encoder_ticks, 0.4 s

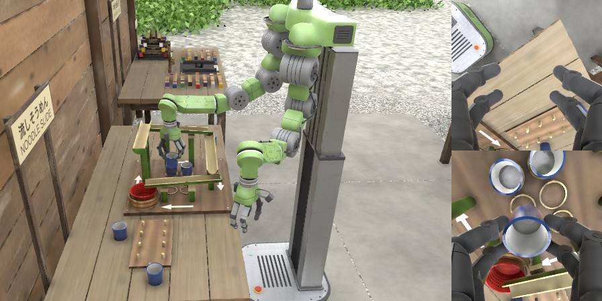R joints -14 9 43 43 139 120 -6, 555 -82 165, -2 -1 -100, -93 36 1, 40, tips 18 -28 146, 18 28 146, -18 30 146, -18 -29 146. L joints 55 -23 62 73 60 -147 -123, 289 497 226, 0 0 -100, 60 80 0, 62, tips 18 39 146, 18 -39 146, -18 -39 146, -18 39 146. Torso joints 812. Base. Camera 476 1605 1086, -9 -88 -47, -100 9 3
1892,2155,2542,2543,3629,3413,1980,40,18,-28,146,18,28,146,-18,30,146,-18,-29,146,2677,1784,2755,2884,2726,371,652,62,18,39,146,18,-39,146,-18,-39,146,-18,39,146,812,0,0,2048

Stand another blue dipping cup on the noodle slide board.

1891,2229,2394,2507,3722,3236,2066,25,19,-20,144,19,17,143,-17,16,143,-17,-16,143,2677,1783,2756,2884,2727,371,652,62,18,38,146,18,-39,146,-18,-38,146,-18,38,146,812,0,0,2048
